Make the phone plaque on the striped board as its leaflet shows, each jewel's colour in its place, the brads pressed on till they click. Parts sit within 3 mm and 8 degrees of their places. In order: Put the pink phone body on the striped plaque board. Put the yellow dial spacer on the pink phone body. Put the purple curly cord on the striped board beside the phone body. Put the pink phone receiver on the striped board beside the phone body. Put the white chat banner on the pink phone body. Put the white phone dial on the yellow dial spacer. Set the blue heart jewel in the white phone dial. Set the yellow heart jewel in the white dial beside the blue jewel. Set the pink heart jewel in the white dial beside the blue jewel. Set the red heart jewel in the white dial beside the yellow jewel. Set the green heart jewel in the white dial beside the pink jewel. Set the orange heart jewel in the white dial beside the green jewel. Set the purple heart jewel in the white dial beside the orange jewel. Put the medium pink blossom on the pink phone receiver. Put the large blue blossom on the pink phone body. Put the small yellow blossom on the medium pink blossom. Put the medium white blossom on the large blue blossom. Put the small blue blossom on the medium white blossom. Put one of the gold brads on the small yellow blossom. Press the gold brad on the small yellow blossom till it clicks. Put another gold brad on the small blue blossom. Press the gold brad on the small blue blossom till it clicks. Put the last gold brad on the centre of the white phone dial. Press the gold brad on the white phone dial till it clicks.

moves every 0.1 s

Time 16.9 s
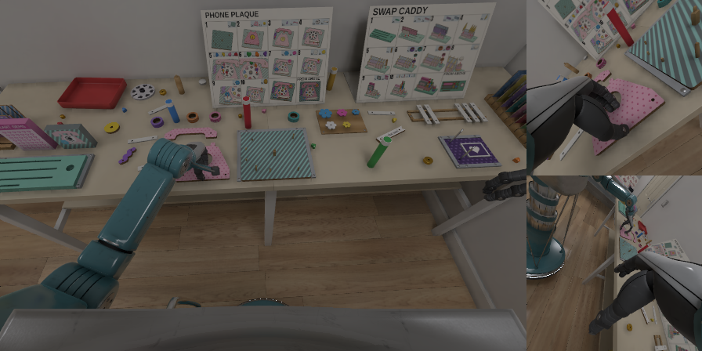C557 R623599299500600500406500533096t515488623i521606624m504606625e625575233 L454647348500600500506500400037t515478624i521428625m504425625e426605258 E500557

Lt501490498
Lt501489498i500507499
Lt501488498i500507499m500506499
Lt501486498i500508499
hold
L500496499t501484496i500509498m500507498
L501490500
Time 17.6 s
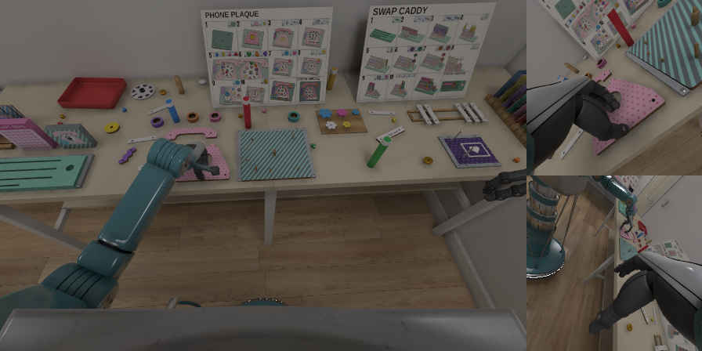C557 R623599299500600500406500533096t515488623i521606624m504606625e625575233 L454646348500600499506499400036t515478625i521428625m504426626e426605257 E500557

L506480501t501482496i500510498
L514473501i499511498m500508498
R500500500 L530472502t502480495i499512497e505493518
L545475504e505487529
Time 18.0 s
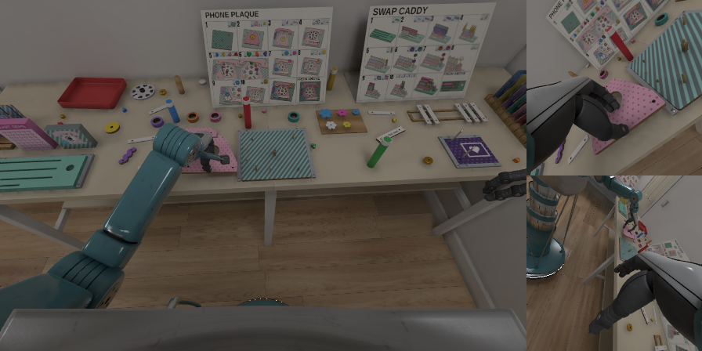C557 R623599299500600500406500533096t515488623i521606624m504606625e625575233 L463635349500600500506500400036t514478624i520429625m505425626e428604262 E500557

L555482504e509483535
L561488504e520483534
L563492504500501500500e535486526
L563495504e545488518
